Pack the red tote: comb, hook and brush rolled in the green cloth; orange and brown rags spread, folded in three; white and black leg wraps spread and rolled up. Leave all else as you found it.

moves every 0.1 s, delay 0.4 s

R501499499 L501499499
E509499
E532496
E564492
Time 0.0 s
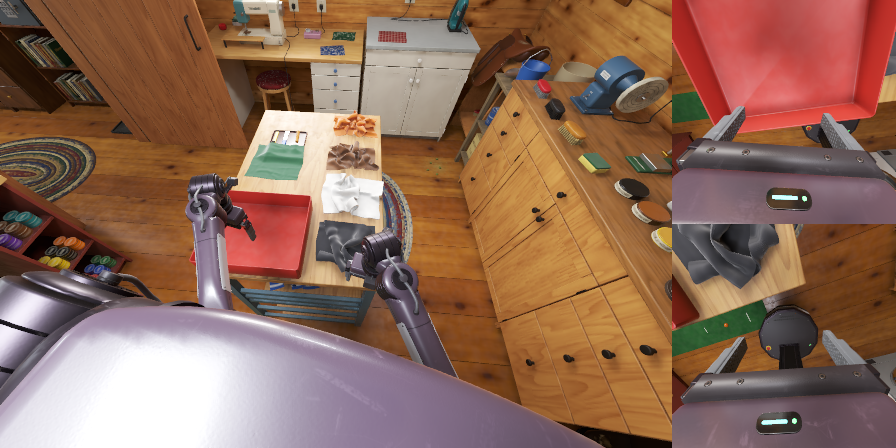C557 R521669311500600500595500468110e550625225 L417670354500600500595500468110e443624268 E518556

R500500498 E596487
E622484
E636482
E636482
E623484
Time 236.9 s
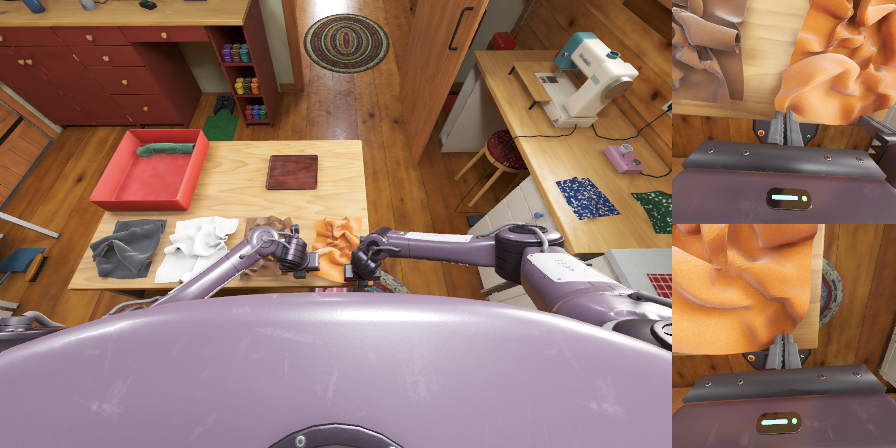C563 R517710306500600505600500503002e581602292 L473696311506599509600494502002e408616260 E500563

R500504501500500500504
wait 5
R501493504 L498498502
R501483507 L497495503
R501478509 L496493503
R501478508 L497493502
R501478508 L497493502
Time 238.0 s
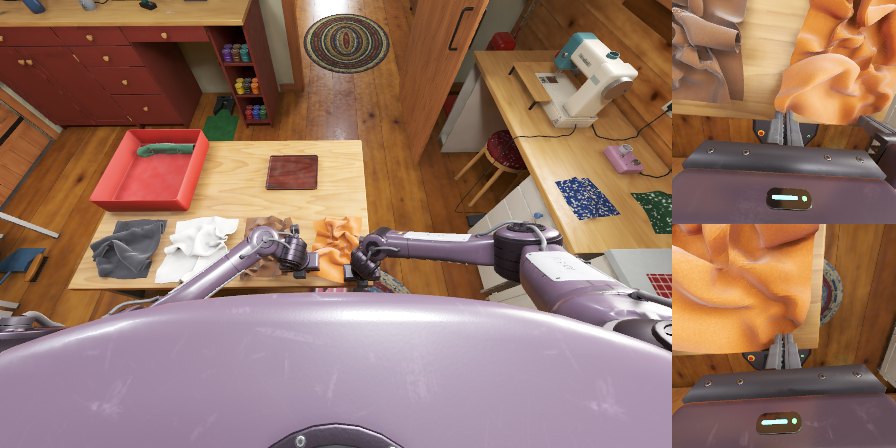C563 R517709307500600505600500503002e581601293 L473695311506599509600494502002e408616259 E500563

R502479508 L497494503
R502479508e508490504 L497494503
R501480508 L497493503
R501485506 L498493504
R500490505501500500500 L499493505
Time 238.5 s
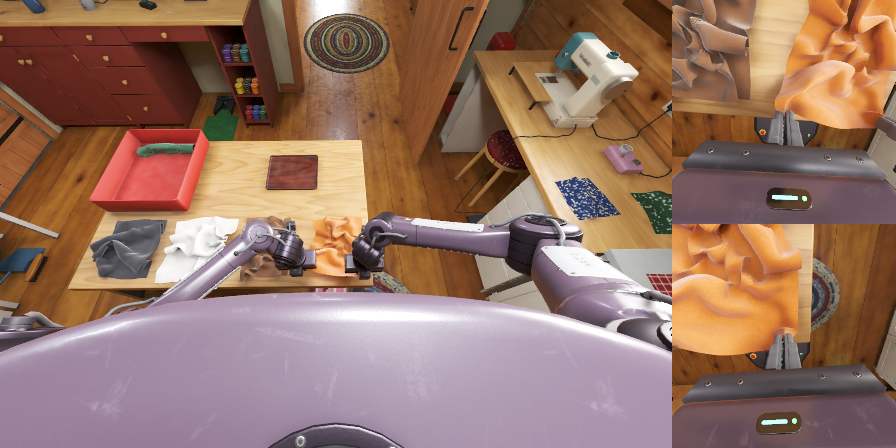C563 R518696310499600505600500503002e585597294 L471690312506599509600494502002e408616259 E500563

R500490506 L499490506501500501500
R500487508502500500500 L499486507502500501500e496499498
R500482510503500500500 L500482509502500500500
R499478512503500500500 L500479512503500500500e497498504
R500475514503500500500 L501475515504500500500e481482529
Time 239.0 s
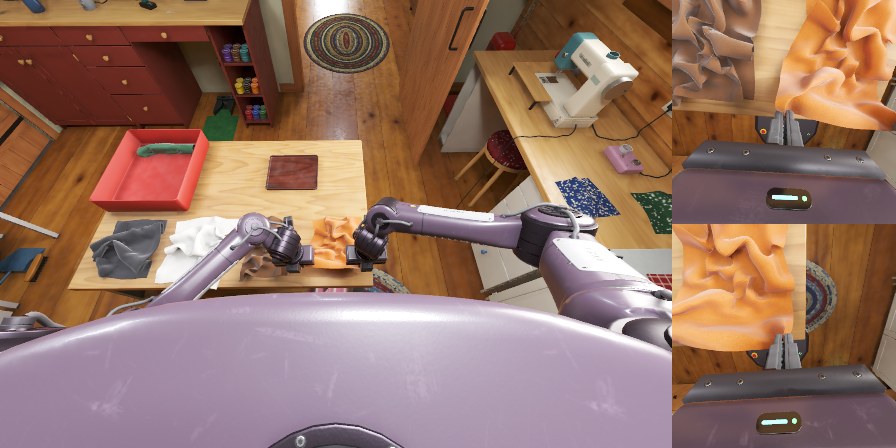C563 R518686313499600506600500503002e587593296 L470685313505599510600494502002e409616259 E500563

R500473516503500500500 L500473516503500500500e467464550
R499472518504500500500 L497472517502500500500e469456551
R499471519504500501500e504481509 L497472517502500500500e477457542
R499471520504500501500e504473514 L497472518503499501500e484460535
R500472520504500500500e502468516 L498472519503499501500e488462530
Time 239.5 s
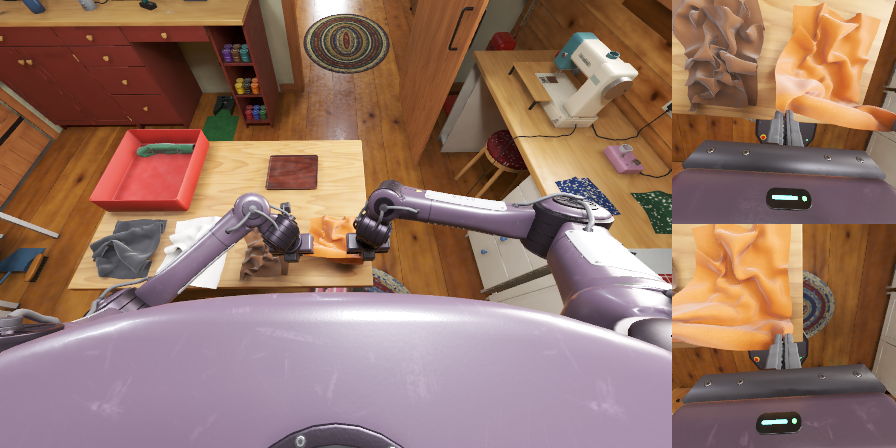C563 R518672320499599513600501503002e589588299 L470671320505598517600494502002e403608274 E500563

R500473521504500500500e501466515 L498473521503500500500e491465524
R499473523504500501500e501465513 L498473523504500500500e493468519
R499473524504500501500e501467510 L499474524504500500500e496470516
R499474525504500500500e500469508 L499474525504500500500e498471514
R499475525504500500500e500471506 L499475526503500500500e498473512
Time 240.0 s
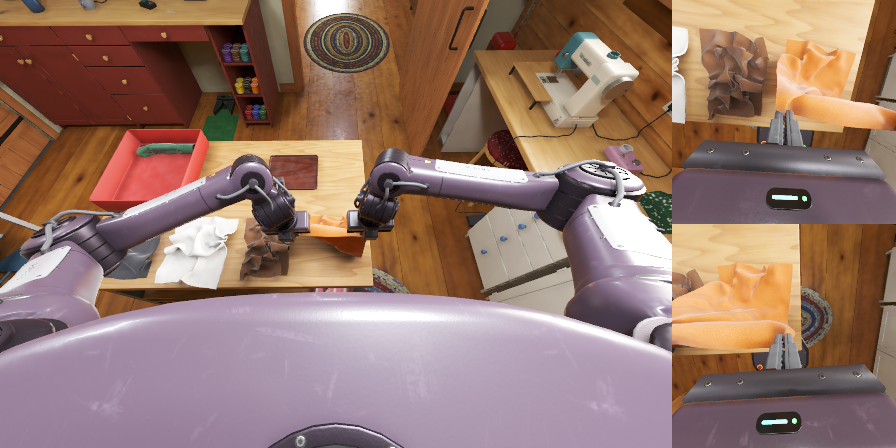C563 R518655330498598521600502503002e590574306 L469654329505597523600495502002e396587293 E500563

R499476527504500501500e501477503 L499476526503500501500e499472512
R499477528504500501500e502483501 L499477527504500501500e499470511
R500477529504500501500 L500477528504500500500e498467509
R500477529504500501500 L500478529504500500500e498468507
R499478530505500500500 L499479529504500500500e498469505
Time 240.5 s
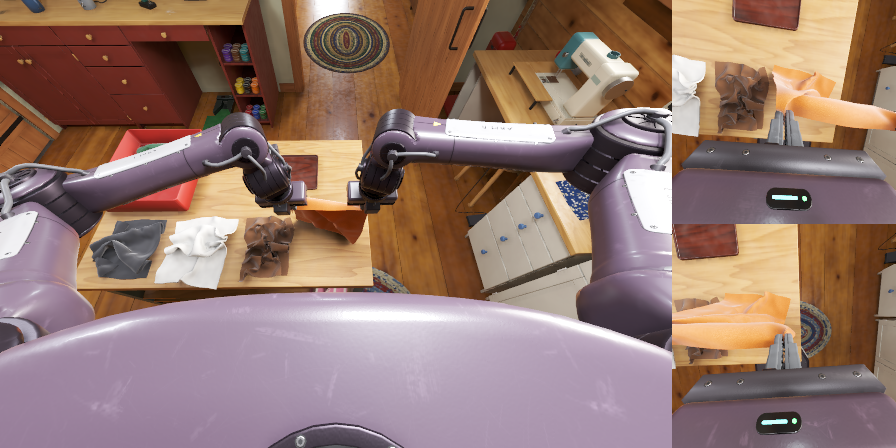C563 R517640343497596529600503503002e589558310 L468639342504595530600495502002e396572302 E500563

R499480531505500500500 L499480530504500500500e499470504
R499481531504500501500 L499481531504500500500e502475503
R498481532504500501500 L499481532504499500500e501482503
R499482532505500501500 L499482532504499500500
R499484530504500501500 L499485530504500500500
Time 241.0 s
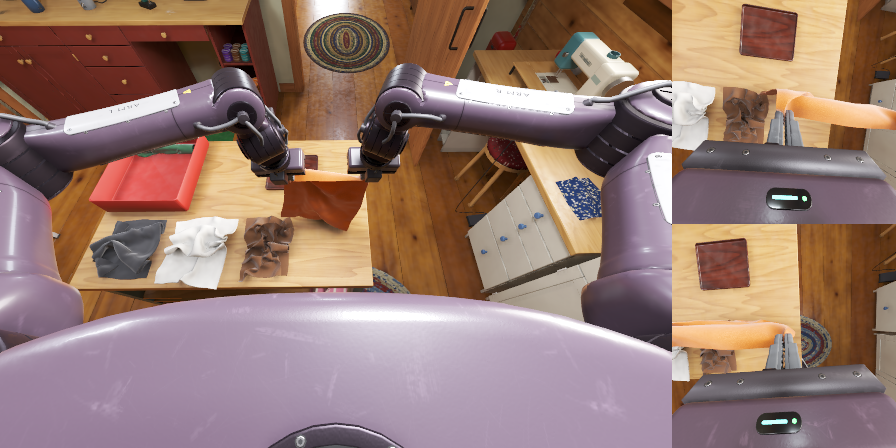C563 R517626360495593537600503504002e588552312 L467626359504592539600495501002e398555307 E500563

R499487527503500500500 L499487526504500501500
R499490523503500500500 L499490523503500501500
R499492519503500500500 L500492519502500500500
R500495515 L500495515502500500500
R500497511501500501500 L500497511
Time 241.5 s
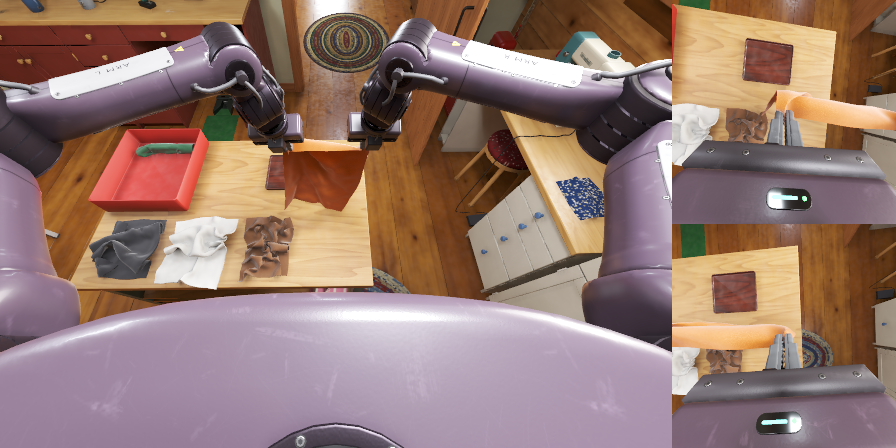C563 R516617374494590543600504504002e584548313 L467616372503589544600495502002e401549309 E500563

R500500507 L500499507
hold
R500502502
hold
hold
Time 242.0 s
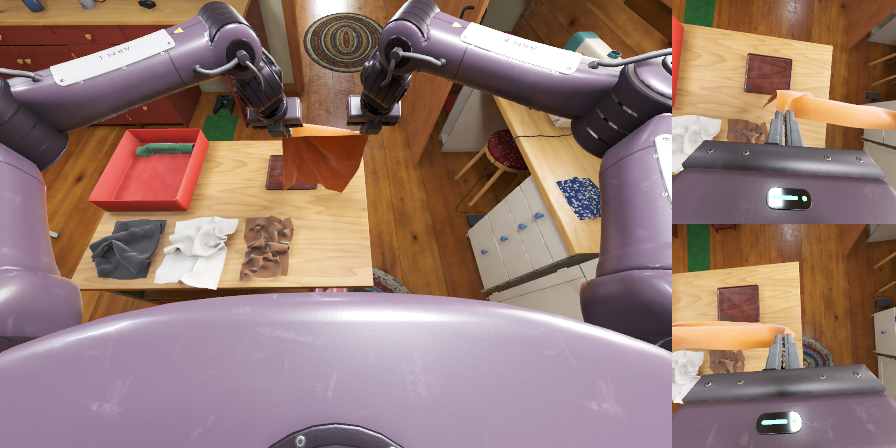C563 R516613380494588546600505504002e583547313 L466613379503588547600496501002e403548310 E500563

hold
hold
hold
hold
hold
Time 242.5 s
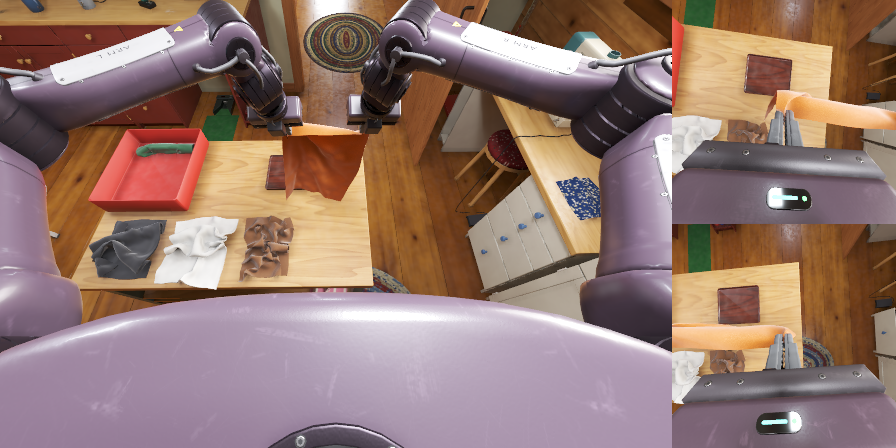C563 R516613380494588546600505504002e583547314 L466613379503588547600496501002e403548310 E500563

hold
hold
hold
hold
hold
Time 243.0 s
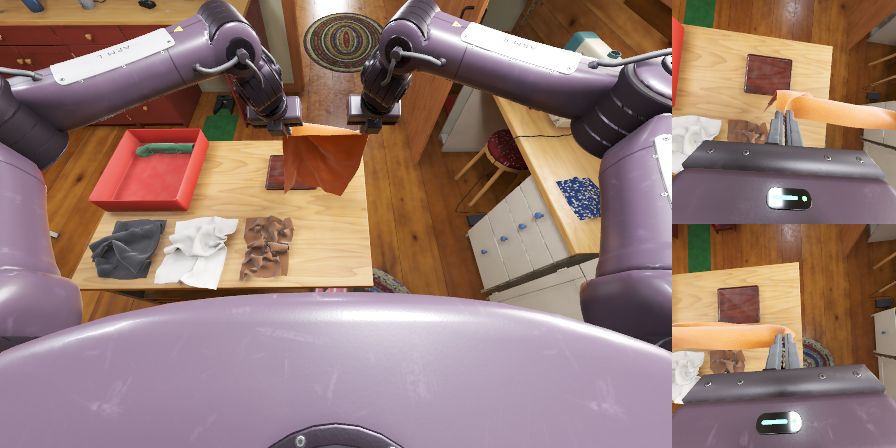C563 R516613380494588546600505504002e583547314 L466613379503588547600496501002e403548310 E500563

hold
hold
hold
hold
hold
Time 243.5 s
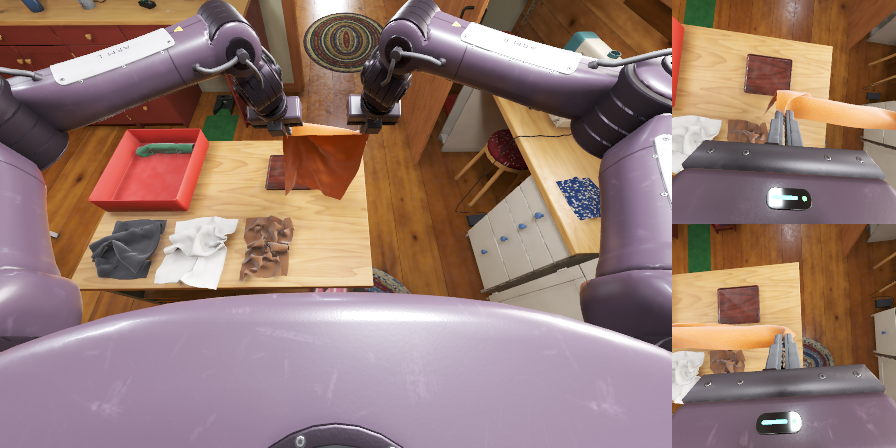C563 R516613380494588546600505504002e583547314 L466613379503588547600496501002e403548310 E500563

hold
hold
hold
hold
hold
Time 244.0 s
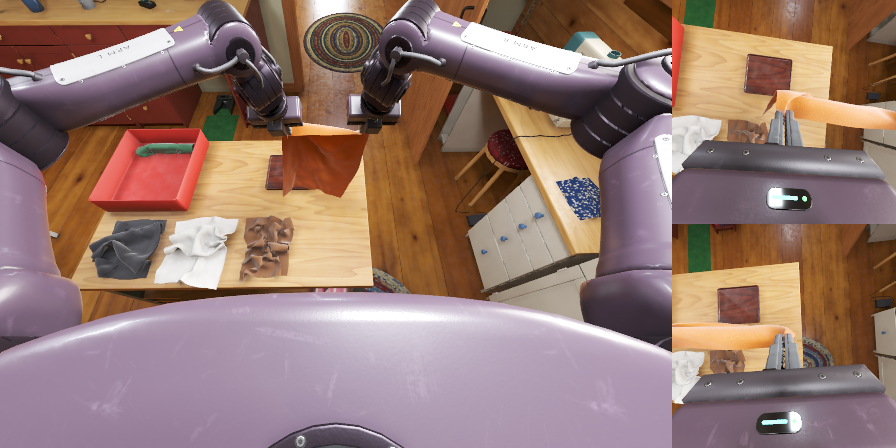C563 R516613380494588546600505504002e583547314 L466613379503588547600496501002e403548310 E500563

hold
hold
hold
hold
hold
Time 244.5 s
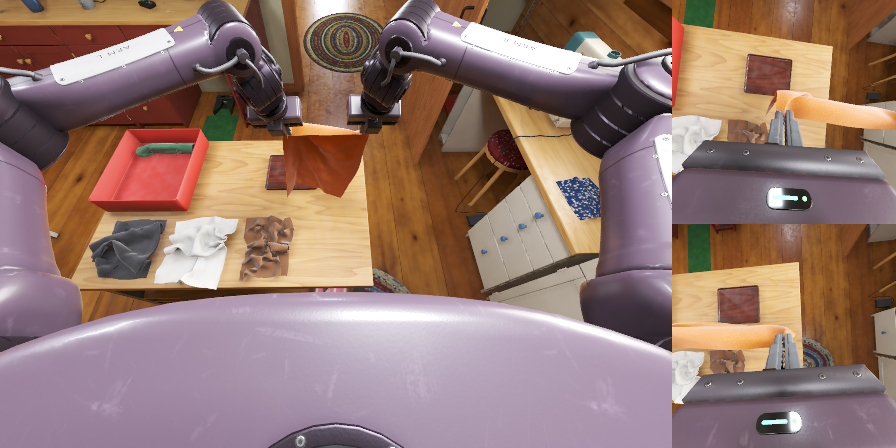C563 R516613380494588546600505504002e583547314 L466613379503588547600496501002e403548310 E500563

hold
hold
hold
hold
hold
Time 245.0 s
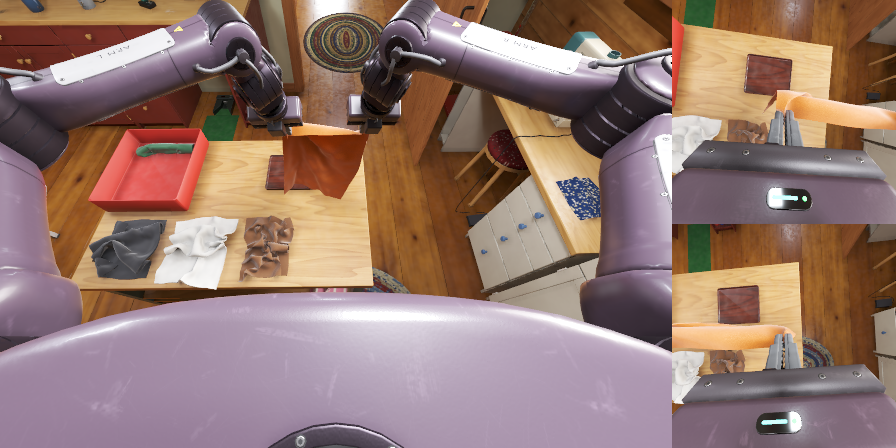C563 R516613380494588546600505504002e583547314 L466613379503588547600496501002e403548310 E500563

hold
hold
hold
hold
hold
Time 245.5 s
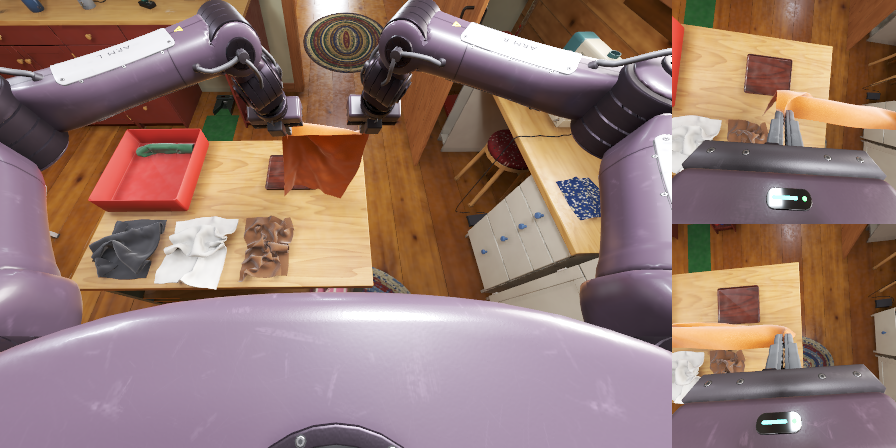C563 R516613380494588546600505504002e583547314 L466613379503588547600496501002e403548310 E500563

R501503504 L501502504
R501503507501500500500 L501503507501500500500
R501504511502500500500 L502504511502500500500
R502505514502501500500e502496500 L502505513502500500500
R502505514502501500500 L502505514502500500500
R502505514503500500500 L502505514502500500500
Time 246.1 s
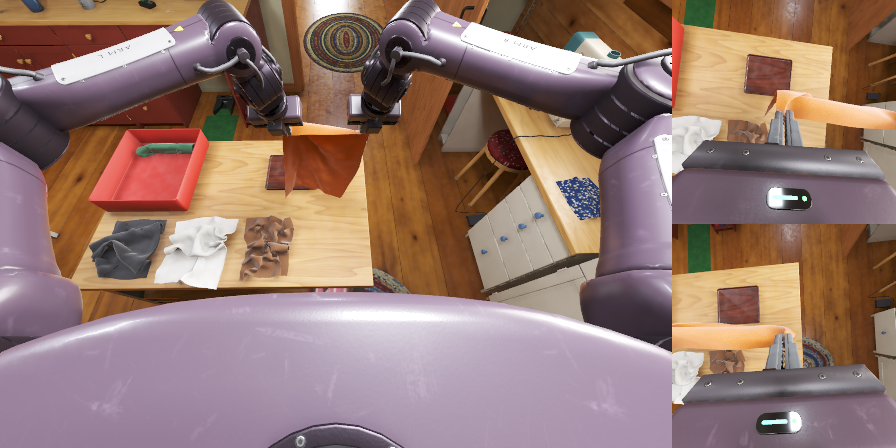C563 R517613381494588547600505504002e583547314 L466613380503588547600496501002e403549311 E500563

R502506513 L502505514502500500500
R502505514502500500500 L503505514503500500500
R502504514502500500500 L502505514503500500500
R502504514503500500500 L502505514502500500500
R501505514 L502505514502500500500e499496500
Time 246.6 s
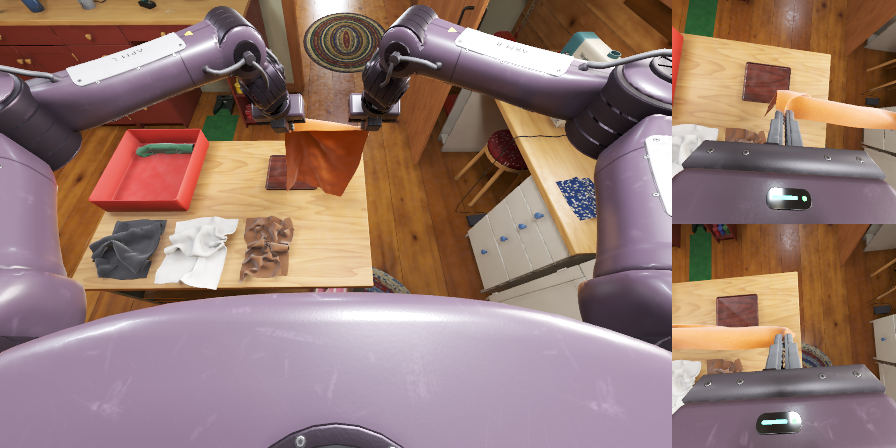C563 R518616388494586551600504504002e582548314 L467615386503586551600496501002e406550312 E500563

R502505515502500501500 L502505514502500500500
R502505514502500501500 L502504514502500500500
R503505514502500500500 L502505514502500500500
R502505511502500500500 L502505511502500500500
R501504509 L501504509502499500500
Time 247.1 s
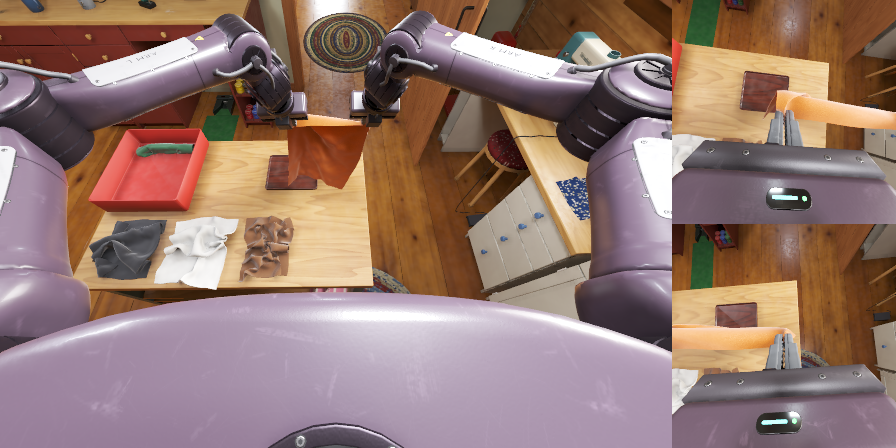C563 R519617394494584554600504504002e580549315 L468617393503584555600496501002e408550313 E500563

R500503505501500500500
hold
hold
hold
hold
